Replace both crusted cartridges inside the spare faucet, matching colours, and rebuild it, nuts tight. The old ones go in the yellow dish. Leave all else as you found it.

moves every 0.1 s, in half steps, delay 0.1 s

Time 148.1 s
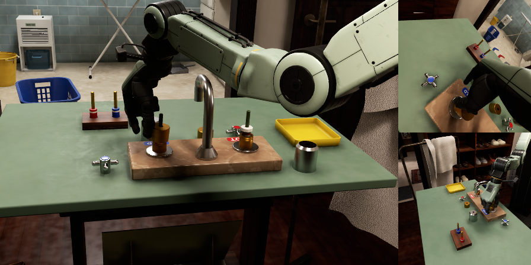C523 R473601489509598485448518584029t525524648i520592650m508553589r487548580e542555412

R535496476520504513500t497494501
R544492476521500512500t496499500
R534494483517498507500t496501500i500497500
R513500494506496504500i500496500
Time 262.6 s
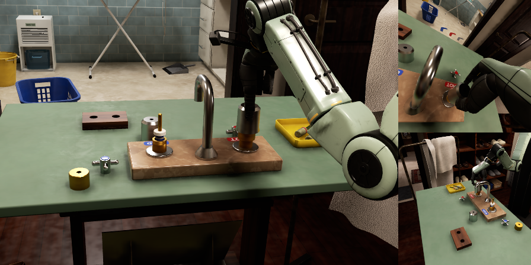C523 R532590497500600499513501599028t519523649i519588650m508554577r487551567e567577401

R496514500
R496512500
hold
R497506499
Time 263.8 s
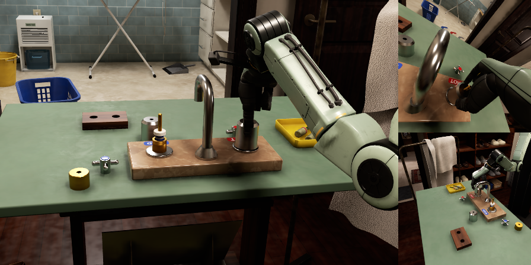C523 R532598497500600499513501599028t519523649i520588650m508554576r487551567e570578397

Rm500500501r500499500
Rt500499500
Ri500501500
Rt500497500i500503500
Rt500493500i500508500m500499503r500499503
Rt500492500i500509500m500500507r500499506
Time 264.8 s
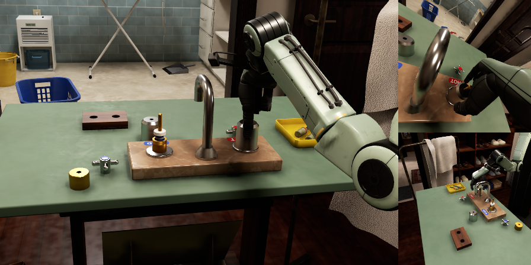C523 R532598497500600500513500599043t519513649i519599650m508553587r487548577e570578397

R496448500t500503500i500498500m500500503r500500503
R495436503t500506500i500495500
R495442507499496498500t500509500i500492500
R494462523499474498500t500511500i500490500
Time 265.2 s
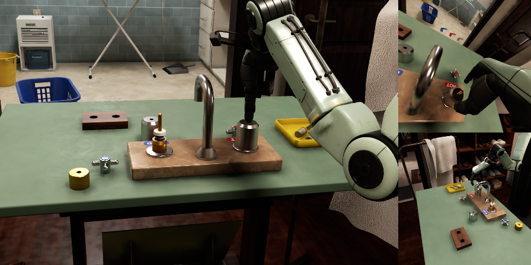C523 R532585498500600500512500599035t520519649i519594650m508553590r487548580e566576403

R492484542499452498500t500510500i501489500
R492498555498440501500t500503499i501496499m500500499
R494506561499434503500t500498500i500499500m499500500
R493512559501432502500t500499500i500498500
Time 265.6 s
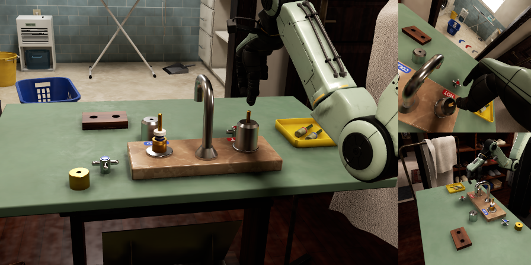C523 R531583509501600499469501595024t520526648i520586650m508553589r487548580e568573412

R492514555501432502500t500499500i499500500
R493516548501432502500t500506499i500494499m500500499r500500499
R494524543501434502500t500503500i500498500m501500500r499500500
R496542542499446503500i500499500r499500500
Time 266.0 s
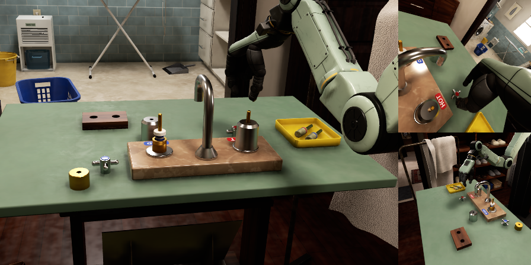C523 R530586520501600499426501567020t520528648i520583649m508552589r487548579e571566425

R496562542499462503500t500505499i500495499m500500498r500500499
R495584531501480502500t500501500i499500500m499500500r501500500
R495592516t500503500i500497500
R497564504t500498501i500503501m500500502r500500501
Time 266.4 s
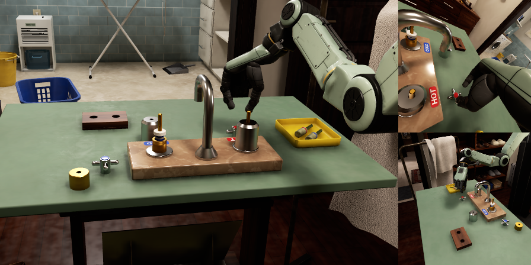C523 R530602527500600499415501552017t520530648i520582650m508552589r487548579e573563430

hold
hold
hold
R496524500
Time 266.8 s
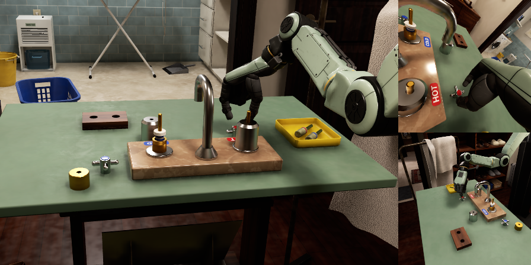C523 R530604527500600500415500552019t520529649i520583650m508552590r486548580e573563430

R494544501499498498500t500502500i500498500
R493550499
R495546498t500506499i500494499m500500498r500500498
R496532497t500503500i500497500m500501500r501500500
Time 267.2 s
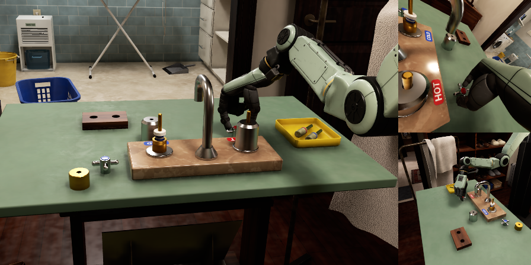C523 R529614528500600499414501552016t520532649i520581650m508552589r486548579e573564429

R497516499t500504500i500495500r500500501
Rt500503500m500500501r500500501
R498504496t500504500i501495500
Rt500504500i501495500
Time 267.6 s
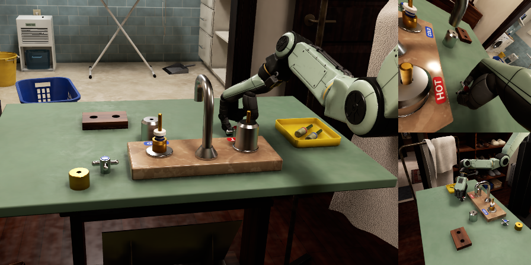C523 R529616528500600499414501552009t520536648i521577650m508552590r487548580e573564429

Ri501495500
Rt500501500i500498500
Rt500505498i500495498m500500498r500500498
Rt501509497i501492497m500499496r500500496
hold
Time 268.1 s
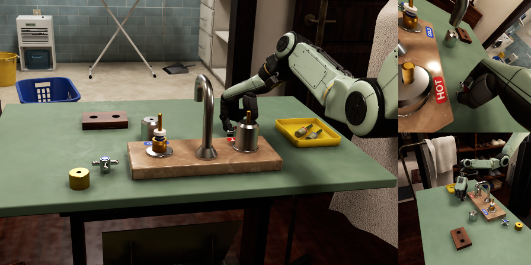C523 R529616527500600499414501552007t520537648i521574650m508552588r487549579e573564429

R497498499m500500496r500500496
R496474497t500504499i500496499m500500496r500500497
R496446497m500500496r500500497
R497434490m500500497r500501497
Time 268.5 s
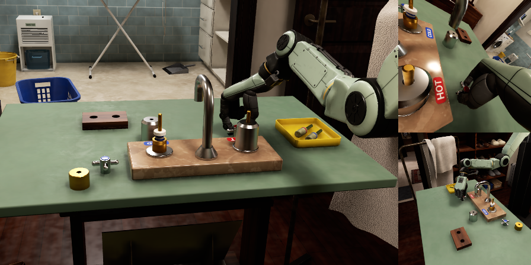C523 R529612527500600499414501552006t520538648i521574650m508552583r487549574e573564429

R498430483m500501498
R497430477t500506499i501494499m500501498r500501498
R498432465t500507499i501493499m500501497r500501498
R499438449t501508498i501492498r500501498
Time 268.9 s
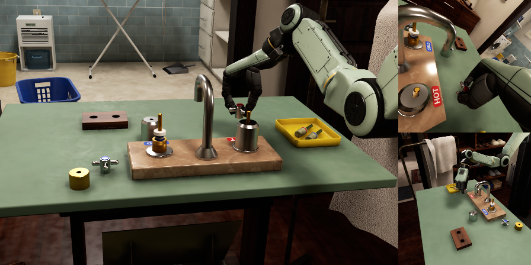C523 R530595523500600500415500552007t519538648i521574650m508553580r487550571e573565428

R499444436t501509498i501491497m500501497r500501498
R500452424t501510498i501490497r500501498
R500464415497500499500m500500498
R500480420t501510497
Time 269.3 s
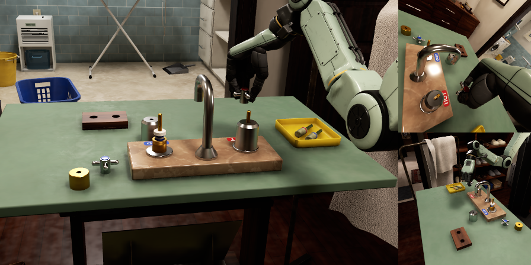C523 R531583509500600500415500552007t519538649i521574650m508554577r487551568e573570420

R500494433m500500499
R497504462497500499500
R494506487
hold
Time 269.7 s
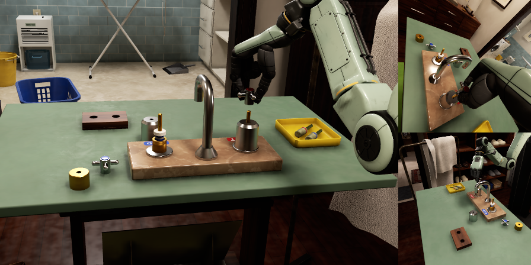C523 R532581497500600500415500553006t519538648i521574650m508554576r487551568e574573414

R496504500
R497506499
R499514498
R499524498
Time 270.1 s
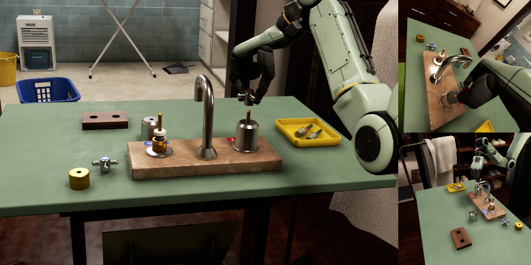C523 R532581497500600499415500552006t519538648i521574650m508554576r487551568e575573413

R497522499
R497516499
R497512499
R495512498
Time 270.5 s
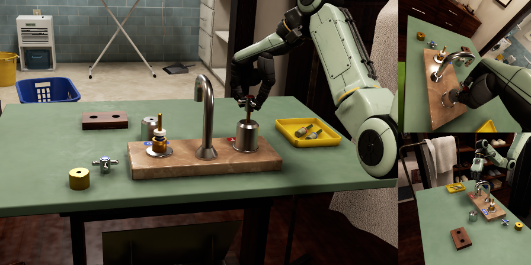C523 R532585497500600499415500552006t519539648i521574650m508554576r487551568e575574412

hold
hold
hold
R497520499
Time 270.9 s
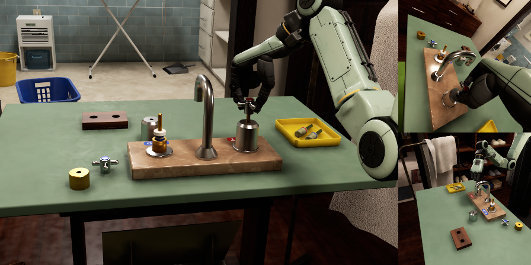C523 R532586497500600499415500552006t519538648i521574650m508554576r487551568e575574411

R497534499
R497530499
R496518500t501507499i501492498
R496512500t500502499i500497499
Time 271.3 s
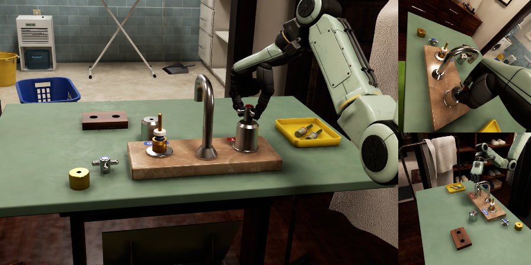C523 R532591497500600499415500552006t519538648i521574650m508554576r487551568e576575409

Rt500500499i500501500
R497506499t500500499
Rt500499500i500501500
Ri500501500
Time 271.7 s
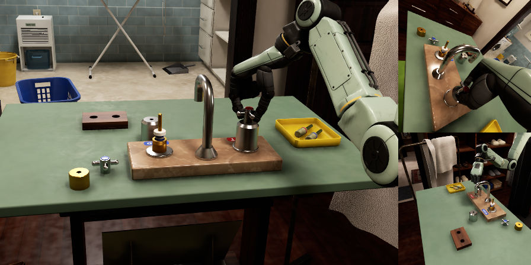C523 R532592497500600499415500552009t519537648i521575650m508554576r487551568e576576409

Rt500497501i499503500
Rt500494500i499508499m500499503r500499503
Rt500494500m500497505r500499506
Ri499505500m500499509r500499506
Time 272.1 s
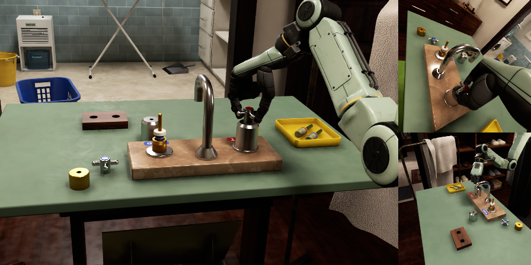C523 R532592497500600499415500552017t519532648i520582650m508553579r487550571e576576409

R495498498i500501500m500499509r500499507
R496472500t501496500i500503500m500500504r500499506
R496444500t501493500i500506500m500500503r500499504
R492432497t500491500i499508500m499500503r500499502
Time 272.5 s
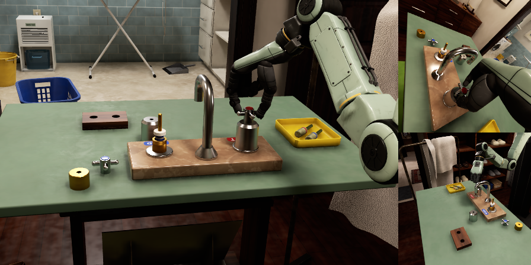C523 R532585497500600500415500552023t520527648i520586650m508552586r487549579e575574412

R486430494
R475430486m500501502
R462436477m500501501
R441456462499502498500
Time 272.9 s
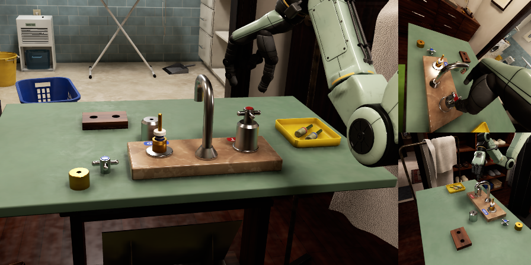C523 R528569494500600500415500552032t519521648i519592650m508552589r487548579e570570418

R424478450499504498500
R414500444499506498500
R408518441
R407528443500504500500
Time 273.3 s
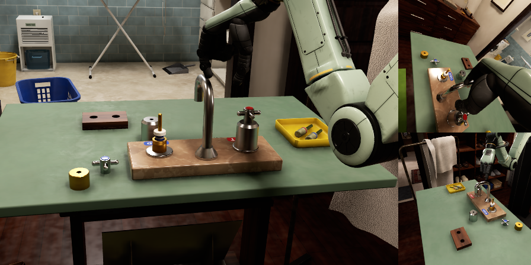C523 R510567481501600500417501555033t519520648i519592650m508552590r487548579e562571412

R407530448
R405532451498504501500
R400532456498506501500
R398532461501506502500
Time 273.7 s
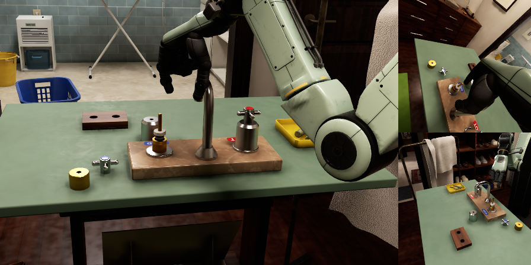C523 R489573470501600499419501558033t519520648i519592650m508552590r487548579e555572405

R398532466501504502500
R397532473501504502500
R395532478501504502500
R396538480499506503500
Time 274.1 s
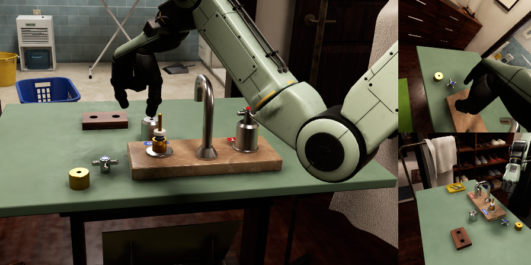C523 R467579463501600500421501561033t519520648i519592650m508552590r487548579e545569401

R400548483498506501500
R411564486501504502500
R424578491501504502500
R447594493
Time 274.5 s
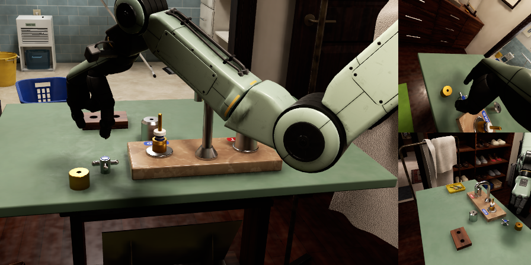C523 R447592459502600499423502563033t519520648i519592650m508552590r487548579e537565399

R468596498
R486566503
R494524505
hold
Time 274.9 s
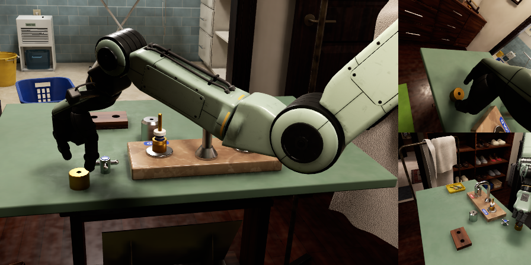C523 R443605458501600499423501564033t519520648i519592650m508552590r487548579e537565398

hold
hold
hold
R496506504
R496508506
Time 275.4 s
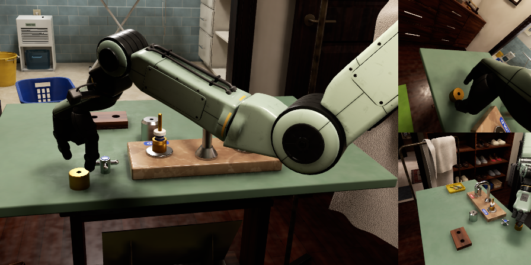C523 R443605458500600500423501564033t519520648i519592650m508552590r487548579e537565398

hold
hold
R496520502
R496536500t500502500i500498500
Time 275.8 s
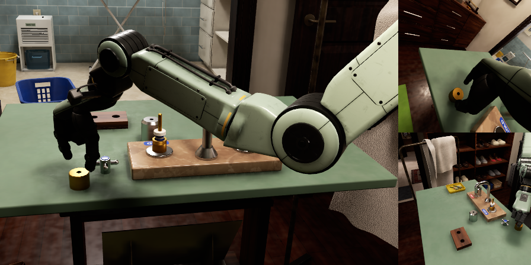C523 R443606459500600500423500564033t519520648i519592650m508552590r487548579e537566398

R497544499t500501500i500499500
R497542499t501505500i501495500m500500499
R496530502t500500501i500499500m500501500
R496518502t500503500i500496500m500500501
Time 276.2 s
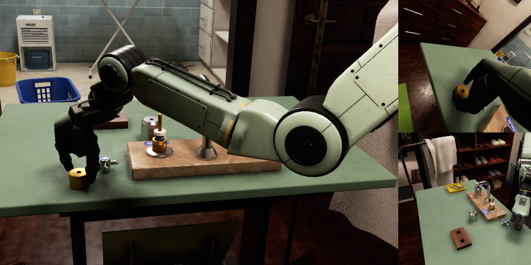C523 R444614458501600499423501564029t520523648i520590650m508552589r487548579e538566398

Rt500504500i500496500m500500501
hold
Rt500504500i500495500
Rt500503500i500496500
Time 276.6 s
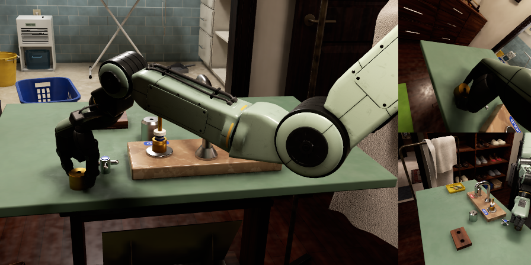C523 R444615458500600499423501564023t520527648i520586650m508552590r487548579e538566398

Rt500503500i500495500
Rt500499500i500499500
Rt500506499i501493499m500500498r500500499
Rt501513497i502487497m500499496r500500496
Rt501518496i502483496
